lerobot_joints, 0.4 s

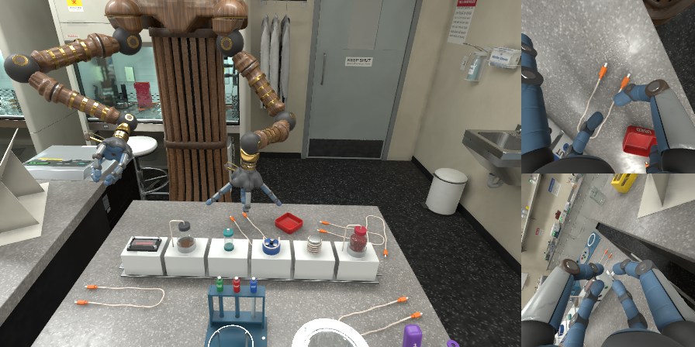R joints 44 85 -137 132 -8 -89 -46, 638 -197 240, 88 -7 -47, -44 24 -87, 30, tips 0 -25 179, 25 0 179, 0 25 179, -24 0 179. L joints 78 40 -94 107 44 -95 36, 581 328 81, 5 -9 -99, -99 -17 -3, 34, tips 0 27 163, 146 0 158, 0 -27 163, -146 0 157. Torso joints 489. Base. Camera 1661 394 812, -88 0 -47, -1 100 2
{"right_j1.pos": 43.9, "right_j2.pos": 84.7, "right_j3.pos": -137.0, "right_j4.pos": 131.8, "right_j5.pos": -8.2, "right_j6.pos": -88.9, "right_j7.pos": -45.6, "right_grip.pos": 15, "right_thumb_x.pos": 0.0, "right_thumb_y.pos": -24.7, "right_thumb_z.pos": 178.5, "right_index_x.pos": 25.1, "right_index_y.pos": 0.0, "right_index_z.pos": 178.8, "right_middle_x.pos": 0.0, "right_middle_y.pos": 25.0, "right_middle_z.pos": 179.0, "right_ring_x.pos": -24.3, "right_ring_y.pos": -0.2, "right_ring_z.pos": 178.7, "left_j1.pos": 77.8, "left_j2.pos": 39.6, "left_j3.pos": -93.7, "left_j4.pos": 106.6, "left_j5.pos": 43.8, "left_j6.pos": -95.3, "left_j7.pos": 35.7, "left_grip.pos": 18, "left_thumb_x.pos": 0.0, "left_thumb_y.pos": 27.1, "left_thumb_z.pos": 162.8, "left_index_x.pos": 146.1, "left_index_y.pos": 0.0, "left_index_z.pos": 157.5, "left_middle_x.pos": 0.0, "left_middle_y.pos": -26.9, "left_middle_z.pos": 162.7, "left_ring_x.pos": -146.1, "left_ring_y.pos": 0.0, "left_ring_z.pos": 157.3, "t1.pos": 488.9, "forward.pos": 0.0, "left.pos": 0.0, "turn_left.pos": 0.0}

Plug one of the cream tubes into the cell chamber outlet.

{"right_j1.pos": 43.9, "right_j2.pos": 84.6, "right_j3.pos": -137.1, "right_j4.pos": 131.8, "right_j5.pos": -8.2, "right_j6.pos": -88.9, "right_j7.pos": -45.6, "right_grip.pos": 15, "right_thumb_x.pos": 0.0, "right_thumb_y.pos": -24.1, "right_thumb_z.pos": 178.1, "right_index_x.pos": 25.2, "right_index_y.pos": 0.2, "right_index_z.pos": 178.9, "right_middle_x.pos": 0.3, "right_middle_y.pos": 25.3, "right_middle_z.pos": 178.9, "right_ring_x.pos": -24.1, "right_ring_y.pos": 0.3, "right_ring_z.pos": 178.7, "left_j1.pos": 75.9, "left_j2.pos": 43.2, "left_j3.pos": -96.8, "left_j4.pos": 106.7, "left_j5.pos": 45.8, "left_j6.pos": -93.6, "left_j7.pos": 23.5, "left_grip.pos": 18, "left_thumb_x.pos": 0.0, "left_thumb_y.pos": 27.0, "left_thumb_z.pos": 162.8, "left_index_x.pos": 146.0, "left_index_y.pos": 0.0, "left_index_z.pos": 157.6, "left_middle_x.pos": 0.0, "left_middle_y.pos": -27.1, "left_middle_z.pos": 162.5, "left_ring_x.pos": -146.1, "left_ring_y.pos": 0.0, "left_ring_z.pos": 157.4, "t1.pos": 489.0, "forward.pos": 0.0, "left.pos": -0.2, "turn_left.pos": 0.0}
